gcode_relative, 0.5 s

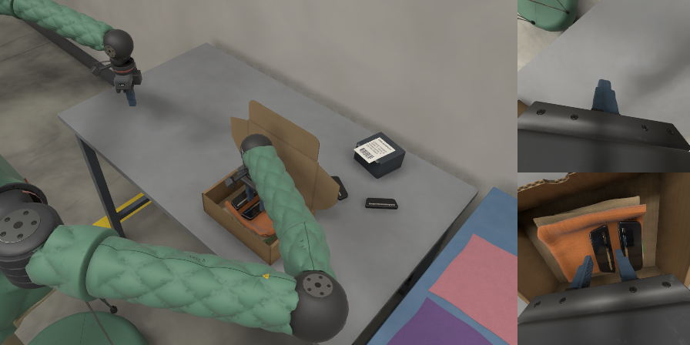R 636 -304 60, 0 0 -100, 1 100 0, 41. L 592 221 176, 0 0 -100, 71 70 0, 0. Base. Camera 25 -889 1052, 51 48 -72, 69 -72 1

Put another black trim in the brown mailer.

T1 G91 G1 X-17.0 Y-2.4 Z79.1 A0.0 B0.1 C8.5 S56.1
T2 G91 G1 X0.0 Y0.0 Z0.0 A0.0 B0.0 C0.0 S1.2
